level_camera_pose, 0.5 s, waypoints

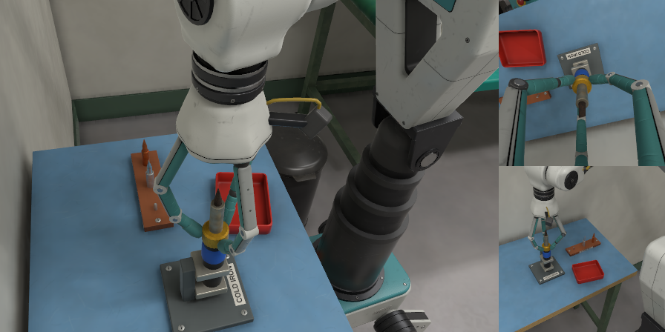R 4 422 307, 0 100 0, -48 0 -87, 24, tips 0 -18 198, 16 10 199, -17 9 199. Camera 565, 7 71 70, 99 -10 0
R501605327500600500452500413024t500500500i500500500m500500500

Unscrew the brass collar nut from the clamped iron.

R501605327500600500567500426010t500515495i478485490m525489491
